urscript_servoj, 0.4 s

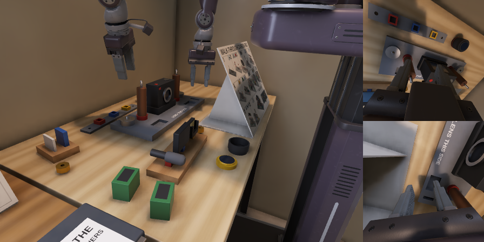R joints -18 20 63 91 -2 7 86, 331 -102 119, 0 0 -100, 92 40 0, 42. L joints -3 49 19 81 31 32 -15, 520 100 177, 3 -28 -96, 14 -95 28, 54. Torso joints 825. Base. Camera 86 725 331, 32 -86 -40, -93 -37 5
servoj([-0.3122, 0.3467, 1.0949, 1.5818, -0.0297, 0.1145, 1.5012]) # right
rq_move(142) # right
servoj([-0.0580, 0.8548, 0.3295, 1.4072, 0.5486, 0.5664, -0.2642]) # left
rq_move(108) # left
set_torso([0.825])
set_base([0.000, 0.000, 0.0000])

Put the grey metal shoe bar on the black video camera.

servoj([-0.1093, 0.9971, 0.2940, 1.2253, 0.2945, 0.6152, -0.6568]) # left
set_base([0.000, 0.000, -0.0001])
